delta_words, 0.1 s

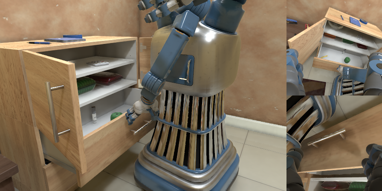R -8 400 873, -20 85 48, -92 0 -39, 106, tips 0 -65 116, 16 64 117, -15 63 118. L 46 -53 554, -77 32 55, 43 -37 82, 115, tips 0 72 116, 15 -71 117, -15 -71 117. Camera 877, 0 33 95, 100 1 0

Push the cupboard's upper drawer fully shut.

R left 1 down 26 away 1 ccw 5 close 1t500500500i500501500m500500499 L right 0
